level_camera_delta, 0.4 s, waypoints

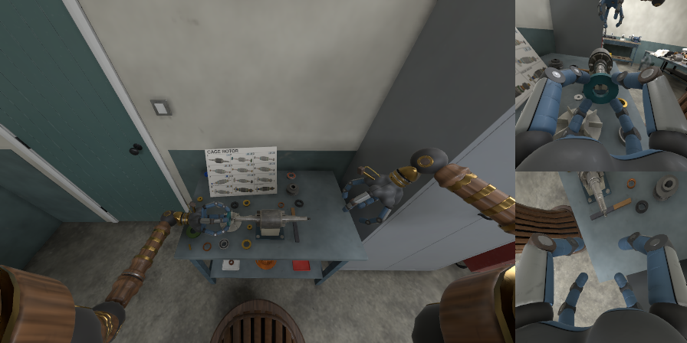R 396 609 382, -42 91 0, 84 39 38, 90, tips 0 -55 179, 55 0 179, 0 55 179, -54 0 179. L -156 778 421, 100 0 0, 0 -79 -61, 61, tips 0 40 178, 40 0 178, 0 -41 178, -40 0 178. Base. Head 0 46. Camera 895, 0 72 69, 100 0 0

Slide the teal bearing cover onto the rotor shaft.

R500500500500500500501t500500500i500500500m500500500r500500500 L577501501500500500485t500478490i470500486m500531486r530502485 B500500500 E499501
